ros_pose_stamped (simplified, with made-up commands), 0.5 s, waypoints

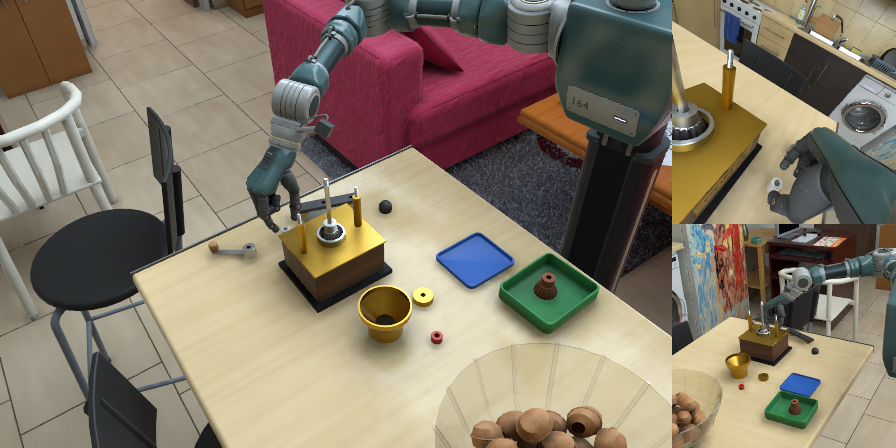R 582 -308 50, 0 24 -97, 100 0 0, 18, tips 15 23 124, 15 68 126, 7 44 74, -10 40 66, -21 39 59. Camera 1013 424 796, -45 -59 -67, -76 65 -7
pose: {position: {x: 0.5825, y: -0.3080, z: 0.0502}, orientation: {x: -0.702, y: -0.702, z: -0.084, w: 0.088}}
gripper: {position: 0.0180}
thumb: {thumb_x: 0.0150, thumb_y: 0.0230, thumb_z: 0.1244}
index: {index_x: 0.0148, index_y: 0.0682, index_z: 0.1256}
middle: {middle_x: 0.0067, middle_y: 0.0438, middle_z: 0.0740}
ring: {ring_x: -0.0105, ring_y: 0.0400, ring_z: 0.0658}
little: {little_x: -0.0212, little_y: 0.0390, little_z: 0.0593}

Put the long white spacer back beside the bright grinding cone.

pose: {position: {x: 0.5827, y: -0.3094, z: 0.0362}, orientation: {x: -0.702, y: -0.702, z: -0.084, w: 0.087}}
gripper: {position: 0.0160}
thumb: {thumb_x: 0.0150, thumb_y: 0.0254, thumb_z: 0.1244}
index: {index_x: 0.0148, index_y: 0.0687, index_z: 0.1255}
middle: {middle_x: 0.0066, middle_y: 0.0440, middle_z: 0.0742}
ring: {ring_x: -0.0099, ring_y: 0.0400, ring_z: 0.0666}
little: {little_x: -0.0210, little_y: 0.0396, little_z: 0.0585}
